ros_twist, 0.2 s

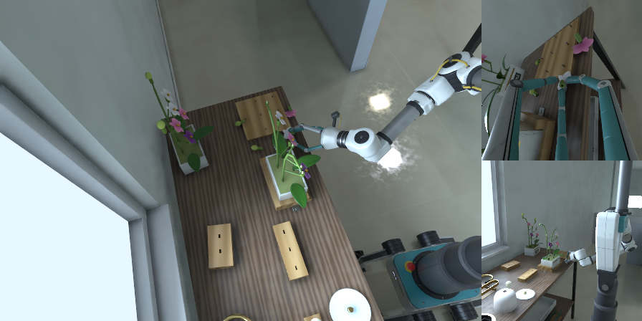R 481 -578 27, 64 -61 -47, -45 20 -87, 23, tips 0 -18 200, 16 9 200, -16 9 200. Base. Camera 702 60 1079, 0 -48 -88, -98 19 -10

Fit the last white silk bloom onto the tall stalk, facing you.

twist: {linear: {x: -0.002, y: 0.000, z: 0.000}, angular: {x: 0.00, y: 0.00, z: 0.00}}
gripper: {position: 0.023}
thumb: {thumb_x: 0.000, thumb_y: 0.007, thumb_z: -0.002}
index: {index_x: -0.008, index_y: -0.005, index_z: 0.000}
middle: {middle_x: 0.008, middle_y: -0.005, middle_z: 0.000}
cmd_vel: {linear: {x: 0.000, y: 0.000}, angular: {z: 0.00}}
